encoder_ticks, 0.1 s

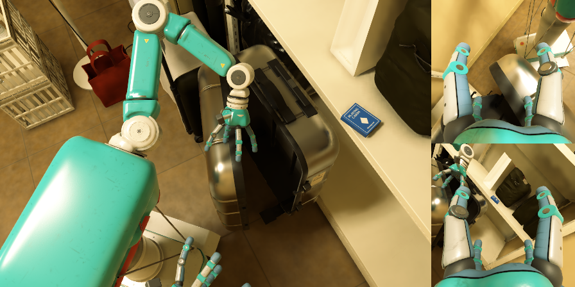R joints 69 33 -21 136 58 -59 120, 402 19 974, 32 95 -7, 95 -32 -5, 126, tips 0 -73 123, 72 0 123, 0 72 123, -72 0 123. L joints 88 130 -91 130 -29 61 -152, 303 359 774, 6 -71 -70, -85 -41 34, 126, tips 0 73 123, 73 0 123, 0 -73 123, -71 0 123. Torso joints 177. Camera 512 -45 1724, -24 38 -89, 93 34 -11
2830,2428,1812,3592,2713,1380,3408,126,0,-73,123,72,0,123,0,72,123,-72,0,123,3050,3525,1017,3522,1723,2747,321,126,0,73,123,73,0,123,0,-73,123,-71,0,123,177

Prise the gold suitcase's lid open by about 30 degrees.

2832,2427,1811,3591,2713,1379,3409,126,0,-73,123,72,0,123,0,72,123,-72,0,123,3049,3558,989,3564,1736,2767,251,126,0,73,123,73,0,123,0,-73,123,-83,0,118,176
